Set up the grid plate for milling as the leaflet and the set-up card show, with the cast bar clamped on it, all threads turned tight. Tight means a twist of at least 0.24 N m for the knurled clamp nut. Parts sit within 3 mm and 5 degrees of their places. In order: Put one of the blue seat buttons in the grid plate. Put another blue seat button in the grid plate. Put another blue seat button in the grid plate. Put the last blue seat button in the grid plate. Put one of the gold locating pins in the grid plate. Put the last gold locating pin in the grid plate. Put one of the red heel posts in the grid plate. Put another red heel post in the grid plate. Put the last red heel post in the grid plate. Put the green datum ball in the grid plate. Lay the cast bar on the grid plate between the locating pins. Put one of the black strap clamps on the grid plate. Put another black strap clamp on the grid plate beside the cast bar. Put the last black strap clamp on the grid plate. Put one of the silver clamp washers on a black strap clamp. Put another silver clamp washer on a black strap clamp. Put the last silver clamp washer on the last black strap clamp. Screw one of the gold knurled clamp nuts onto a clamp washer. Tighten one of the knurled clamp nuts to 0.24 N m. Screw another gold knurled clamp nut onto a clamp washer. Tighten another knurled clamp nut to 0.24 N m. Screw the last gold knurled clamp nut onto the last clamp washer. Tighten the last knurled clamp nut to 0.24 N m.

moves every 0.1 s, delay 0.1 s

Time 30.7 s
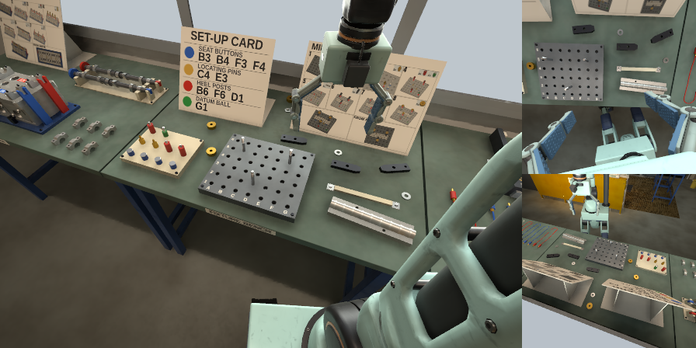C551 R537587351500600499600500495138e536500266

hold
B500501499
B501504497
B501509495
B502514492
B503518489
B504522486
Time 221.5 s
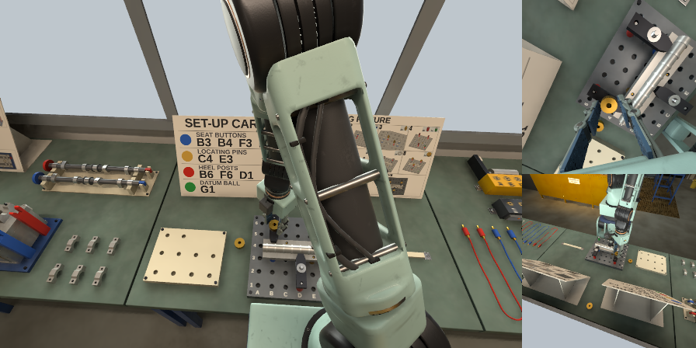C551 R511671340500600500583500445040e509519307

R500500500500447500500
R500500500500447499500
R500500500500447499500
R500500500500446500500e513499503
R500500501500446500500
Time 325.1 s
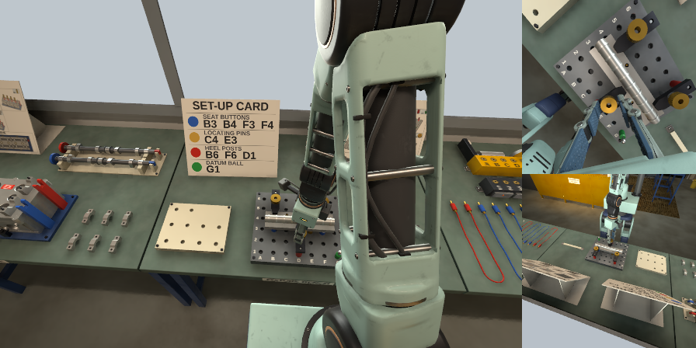C551 R530671333499600500523500597040e525517309

R500500500500447499500
R500500500500447500500
R500500500500448500500
R500500500500455500500
R500500500500463500500
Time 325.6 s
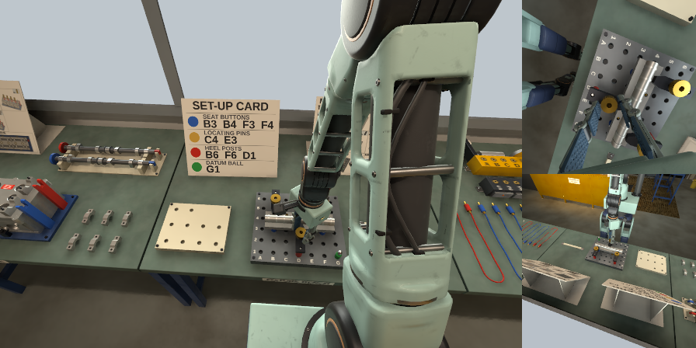C551 R530671333500600500433500575040e532517310

R500500500500477500500
hold
R500500500500499500500
hold
R500500500500500500488
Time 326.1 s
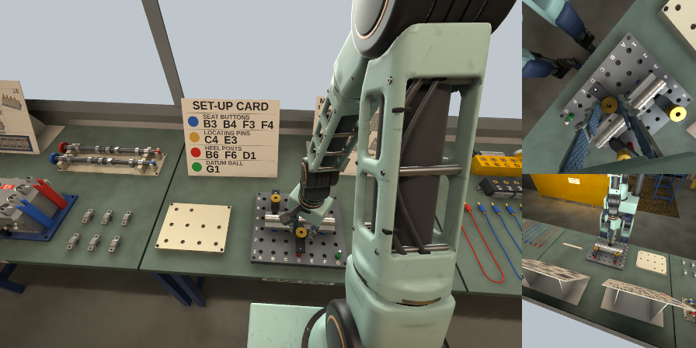C551 R530671334500600500419500559040e533517310

hold
hold
hold
R500500500500501500500
R500500500500512500492
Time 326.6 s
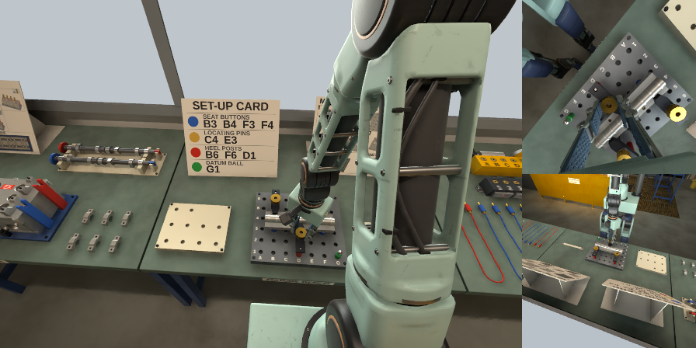C551 R530671334500600500420500559033e533517310

R500500500500526500500
R500500500500540500500
R500500500500548500500
R500500500500551500500
R500500500500552500500
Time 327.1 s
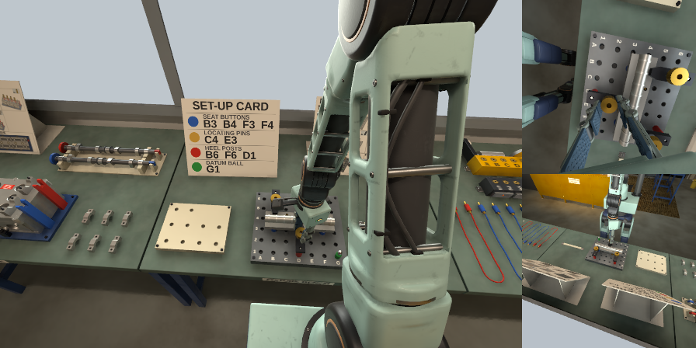C551 R530671334500600500481500598033e529517310

R500500500500552500500e485501499
R500500500500552500500
R500500500500553500500
R500500500500553501500e484502499
R500500500500552501500
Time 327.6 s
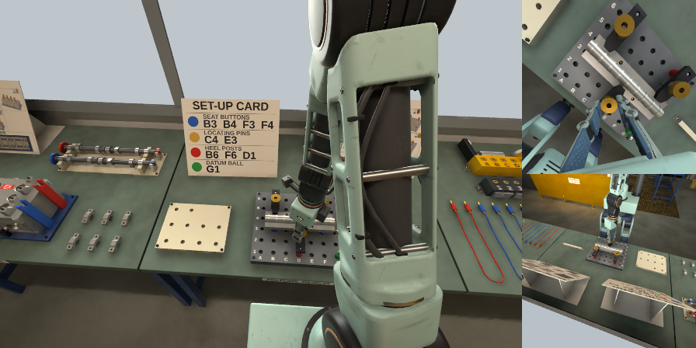C551 R530671334500600500571500570033e521517309

R500500500500552500500
R500500500499553500500
R500500500500553500500
R500500499500551500500
R500500499500552500500
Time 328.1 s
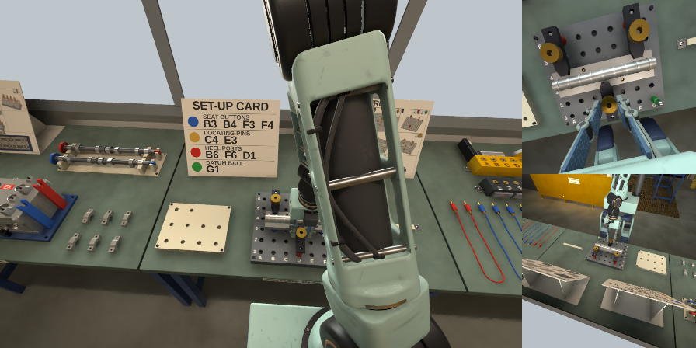C551 R530672334500600500598500480033e511520308

R500500499500553501500e479507498
R500500499500553501500
R500500499500552500500
R500500499500552500500
R500500499500553500500
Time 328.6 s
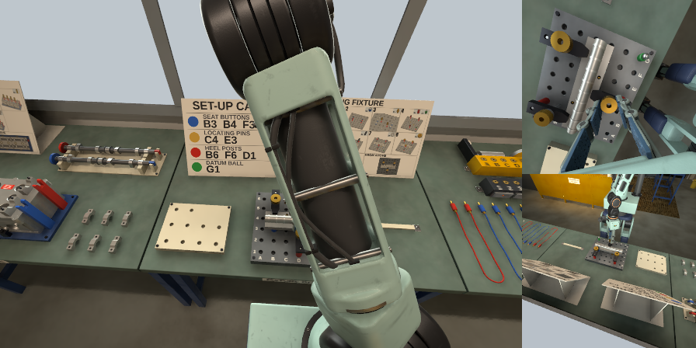C551 R530672334500600500536500407033e501523307

R500500499500552500500e482509498
R500500499500552500500
R500500499500552500500
R500500499500546500500e486508498
R500500499500538500510
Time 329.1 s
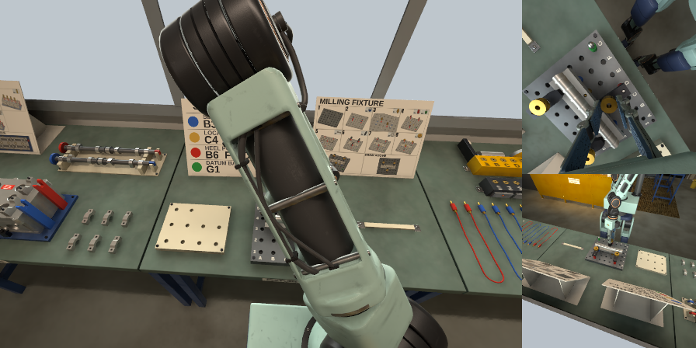C551 R530672334500600500446500416033e492528306

R500500499500524500507
R500500500500509500500
hold
R500500500500499500500
R500500500500488500500
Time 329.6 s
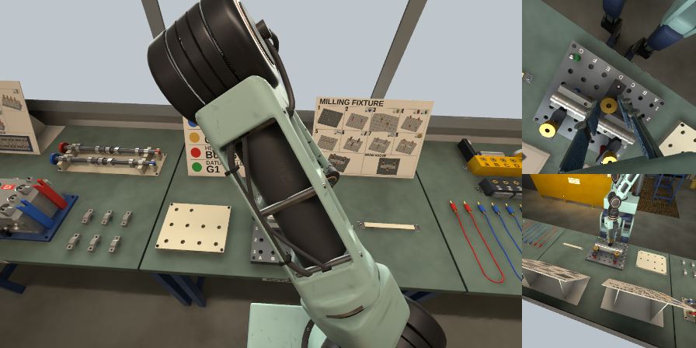C551 R530672334500600500429500429040e491529306

R500500500500474500500
R501500500500461500500e509495501
R501500500500452500500
R500500500500448500500
R500500501500447500500
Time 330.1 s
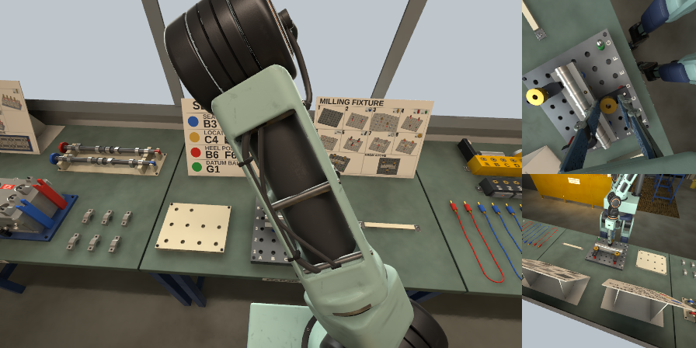C551 R530672333500600500495500400040e497525307

R500500500500448499500e514493502
R500499500500447500500
R500499500500448500500
R501500500500448500500e517494501
R500500500500448500500
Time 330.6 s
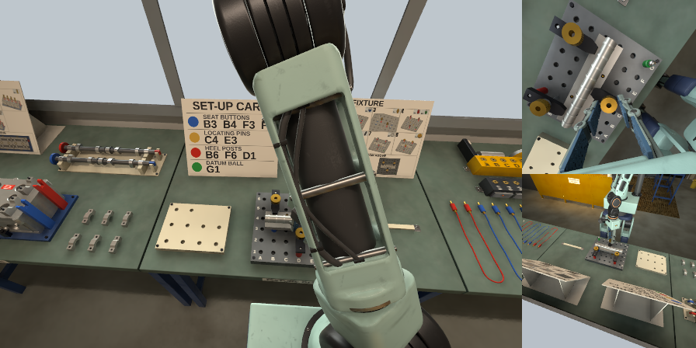C551 R530672334500600500580500440040e506521308

R500500500500447500500
R501500500500447500500
R500500500500447500500
R499500500500448500500
R500500500500448499500e514497502
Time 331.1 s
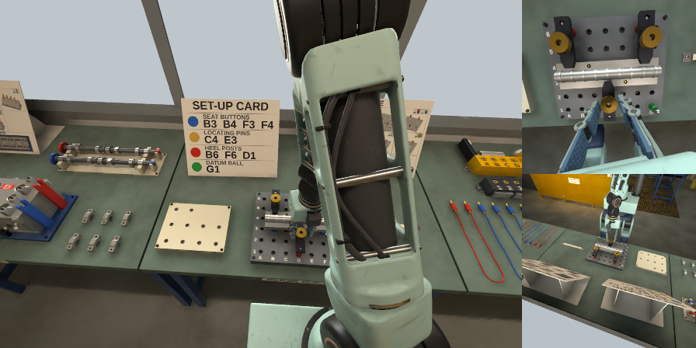C551 R530671333500600500594501535040e517518309

R500500500500449500500
R499500500500448500500
R501500501500447500500
R500500500500447500500e512499500
R500500500500447500500
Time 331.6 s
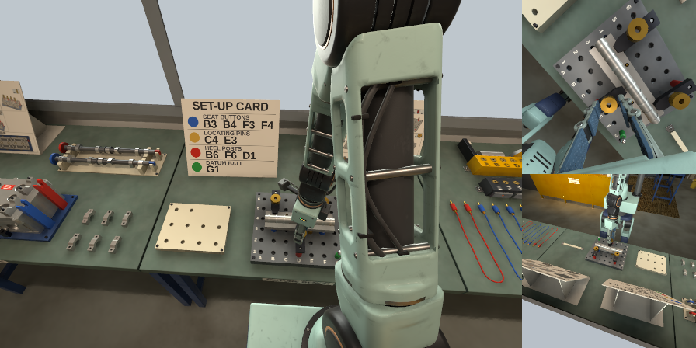C551 R530672334500600500523500597040e525517310

R500500499500448500500
R500500500500449500500
R500500500500449500500
R500500500501454500500
R500500500501462500500
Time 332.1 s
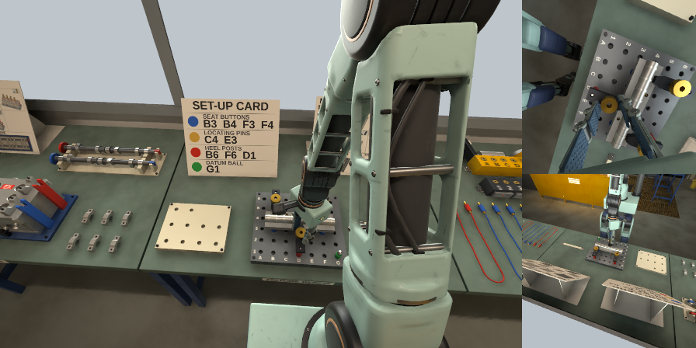C551 R531671333500600500434500575040e532517310

R500500500500477500500
R500500500500491500500
R500500500
hold
R500500500500501500480
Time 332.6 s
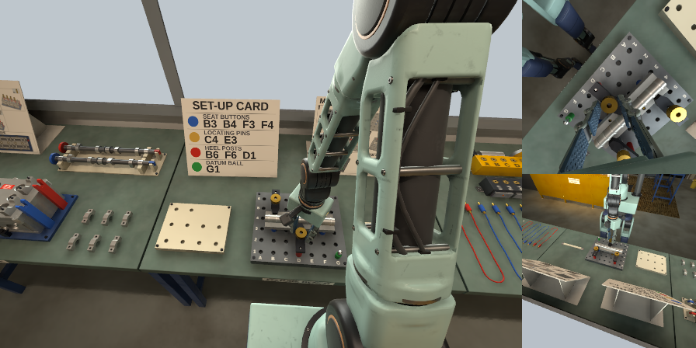C551 R530671333500600500419500559040e534517310

hold
hold
R500500500
hold
hold
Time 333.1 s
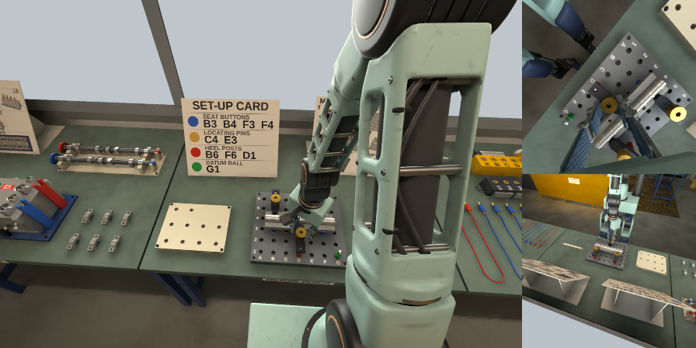C551 R530671334500600500419500559033e533517310

R500500500500501500500
R500500500500511500500
R500500500500525500500
R500500500500538500500e488500500
R500500500500545500500
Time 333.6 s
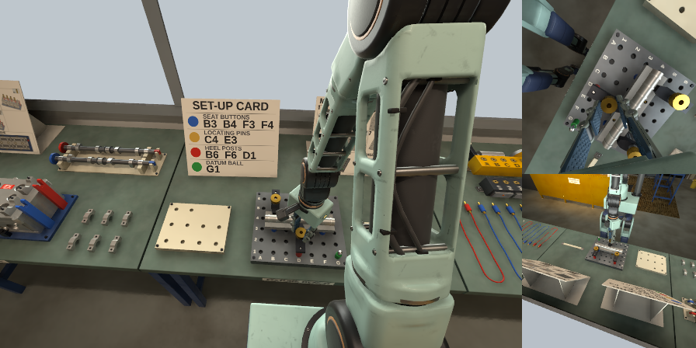C551 R530672334500600500444500583033e531517310

R500500500500548500500
R500500500500550501500
R500500500500550501500
R500500500500550500500e485501499
R500500500499549500500
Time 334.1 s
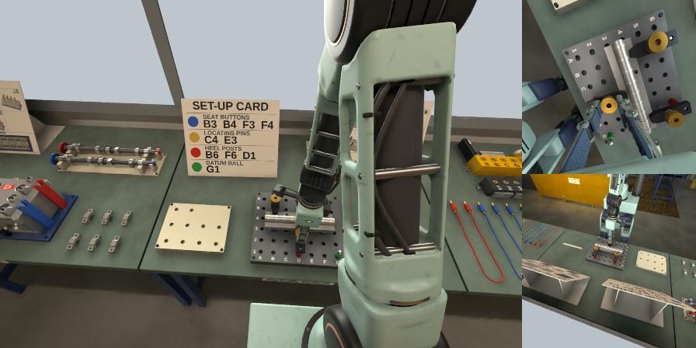C551 R530672334500600500532500595033e525517310

R501500500499550500500
R501500500500549500500e482503498
R501500500500550501500
R500500499500549501500
R500500499499549501500
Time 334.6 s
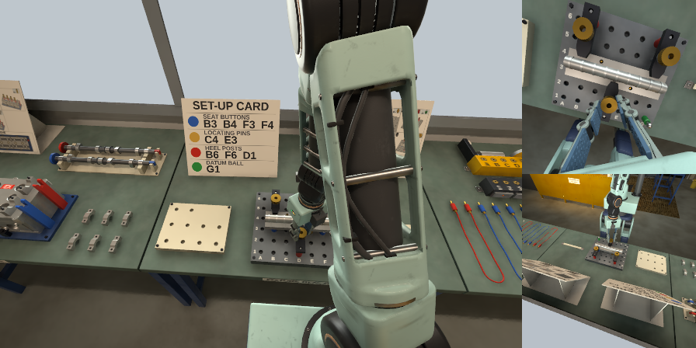C551 R530672334500600501596500530033e516518309

R500500499499549501500e478506499
R500500499500550501500
R500500499500544500500
R500500499500537500500
R500500499500530501500
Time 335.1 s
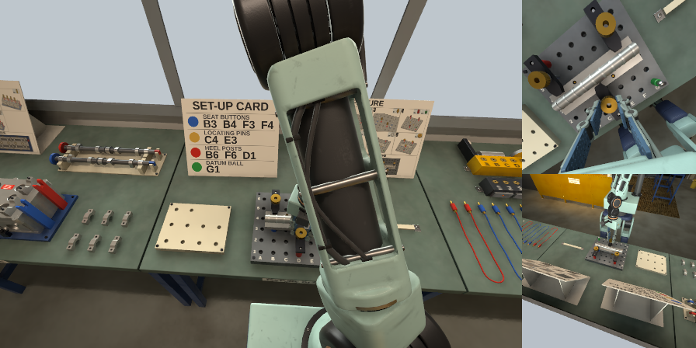C551 R530672334500600500586500448033e506521308

R500500499500526501500
R500500499500523501500
R500500499500523500500
R500500499500523500500e490504499
R500500499500522500500
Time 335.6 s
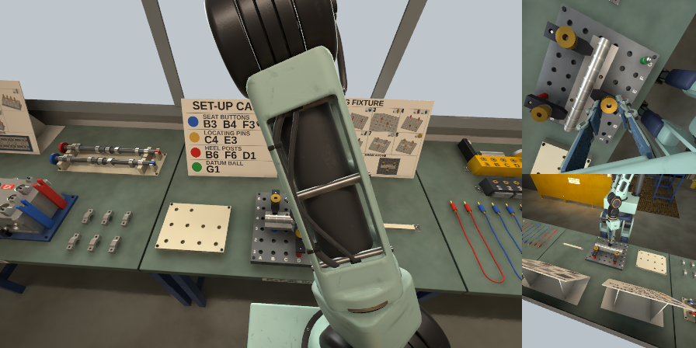C551 R530672334500600500554500416033e502523307

R500500499500518500500
R500500499500513500500
R500500499500509500500
R500500499500508501500
R500500500500498500500
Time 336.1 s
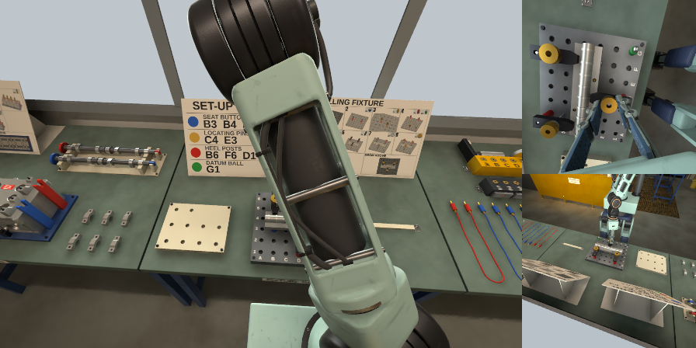C551 R530672334500600500533500406033e500524307

hold
hold
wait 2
R500500500500504500500
R500500500500510500500
R500500500500512500500
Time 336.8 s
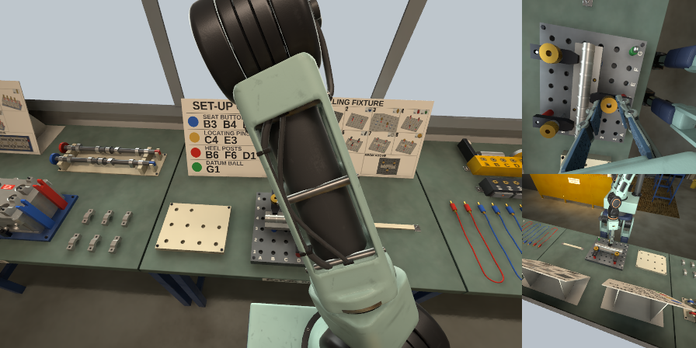C551 R530672334500600500533500406033e499524307

R500500500500511500500
hold
hold
hold
R500500500500502500510
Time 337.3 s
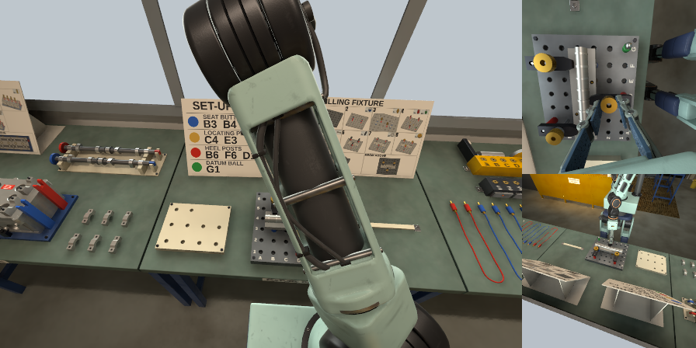C551 R530672334500600500522500403033e499524307

R500500500500502500507
hold
hold
R500497500
R500490500
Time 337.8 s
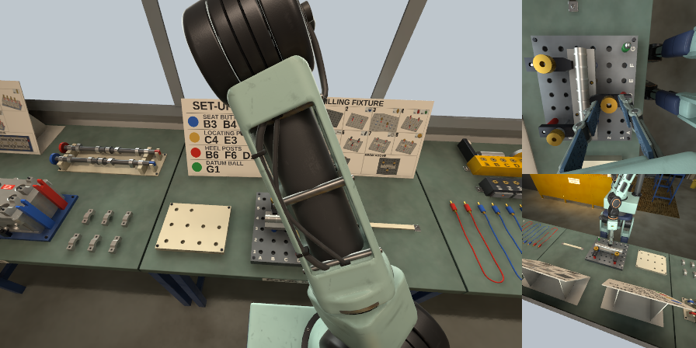C551 R530672334500600500521500402043e498524307

R500480500
R500470500
R500462500500500500520e497480465
R500458499e499480461
R500460500e503482463
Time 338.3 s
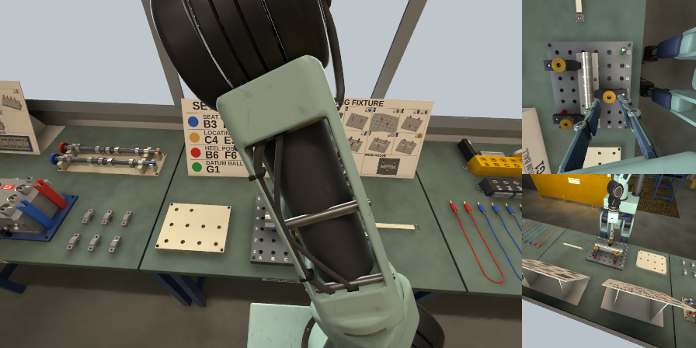C551 R530655334500600500521500402047e499515291

R500466500e504486469
R500475500e504491477
R500483500e502494485
R500490501e501497492
Re500499498
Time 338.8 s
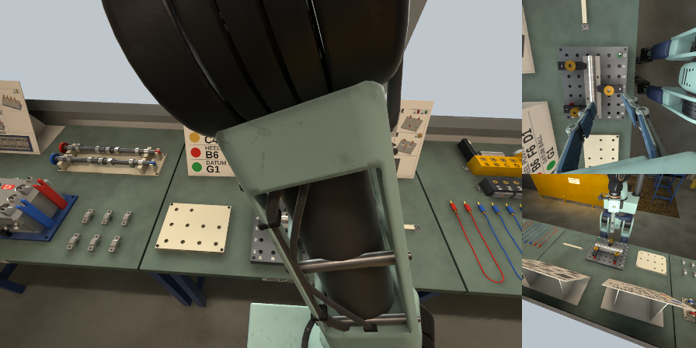C551 R530642334500600500521500402060e501509279

hold
hold
hold
hold
hold
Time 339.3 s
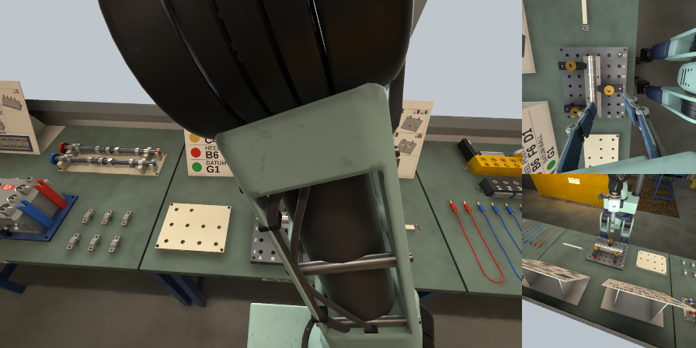C551 R530642334500600500521500402060e501509280

hold
hold
hold
hold
hold
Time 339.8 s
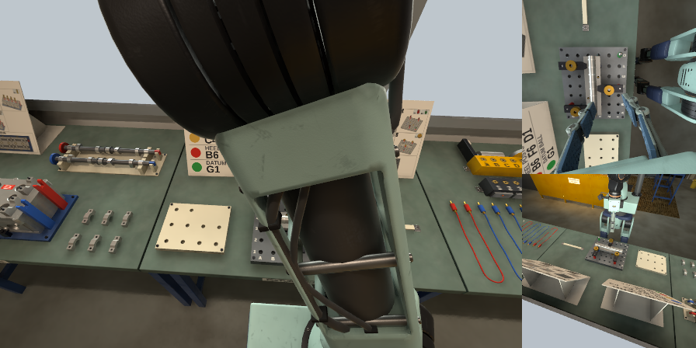C551 R530642334500600500521500402060e501509280

done
